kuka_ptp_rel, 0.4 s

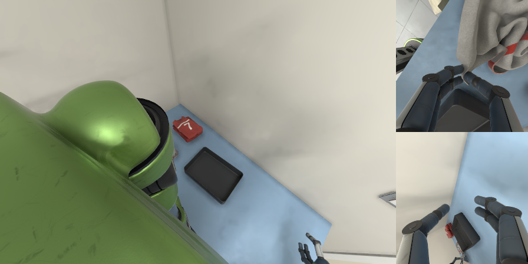R joints 42 -18 95 -82 79 -104, 447 -259 1012, 67 47 -58, -47 -33 -82, 46, tips 0 -32 145, 12 31 147, -12 31 147. L joints 71 -17 104 25 -54 139, 226 517 917, 0 0 -100, 79 62 0, 0, tips 0 12 144, 12 -5 146, -12 -4 146. Torso joints 824. Base. Head 48 52. Camera 82 56 1823, 41 46 -79, 74 -67 0

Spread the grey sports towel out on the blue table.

R: GRIP(45.6)
L: PTP_REL {A1 0.94, A2 0.26, A3 8.13, A4 -1.38, A5 -8.05, A6 2.93}
